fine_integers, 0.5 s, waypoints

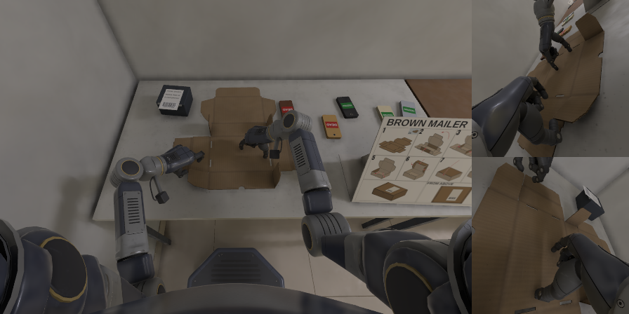R 518 -65 16, 1 0 -100, 40 92 0, 56, tips 14 -2 124, 15 95 125, 6 43 74, -10 40 66, -21 39 59. L 440 152 41, 26 -18 -95, -58 76 -30, 27, tips 16 -18 106, 16 -77 108, 6 -44 74, -10 -41 66, -21 -39 60. Base. Head 0 59. Camera 97 3 683, 51 0 -86, 0 -100 0
51836,-6505,1597,6427,30620,17,5551,1430,-160,12404,1461,9470,12514,636,4313,7415,-981,4019,6571,-2129,3856,5909,44010,15178,4080,-9557,27640,-3834,2742,1585,-1787,10623,1624,-7695,10778,613,-4365,7419,-1012,-4055,6624,-2143,-3922,5969,0,0,0,-7,10335

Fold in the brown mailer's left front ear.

51328,-6647,181,6550,30735,230,5357,2184,-3,12487,1461,9470,12614,637,4314,7427,-986,4004,6530,-2076,3868,5861,43958,13363,6423,-9853,27278,-6553,2716,1988,-1822,10611,1624,-7723,10798,614,-4372,7419,-1050,-4104,6540,-2113,-3926,5977,4,-4,-5,4,10329
